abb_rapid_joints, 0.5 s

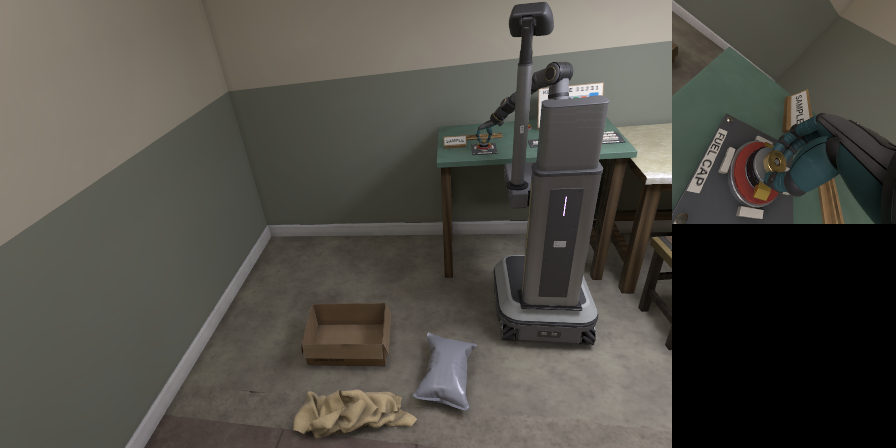R joints 18 15 51 123 37 20 -72, 377 270 49, 1 3 -100, 37 93 3, 21, tips 11 21 104, 20 55 105, 5 54 105. Torso joints 447. Base. Camera -1815 417 948, 81 27 -52, 22 -96 -16
MoveAbsJ [18.3,15.1,50.8,123.0,37.2,20.2,-71.8], vmax, fine, tool0;
g_MoveTo 21.1;
Set_thumb [11.1,20.9,104.2];
Set_index [20.1,55.0,105.1];
Set_middle [5.1,54.2,105.0];
Set_torso [447.5];
Set_base [0.0,0.0,0.0];

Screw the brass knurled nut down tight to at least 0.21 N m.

MoveAbsJ [-27.8,5.0,10.5,129.5,-0.5,6.5,-0.9], vmax, fine, tool0;
g_MoveTo 5.4;
Set_thumb [15.9,32.3,102.1];
Set_index [19.0,49.5,103.5];
Set_middle [4.9,50.7,103.2];
Set_base [-0.1,0.0,0.0];
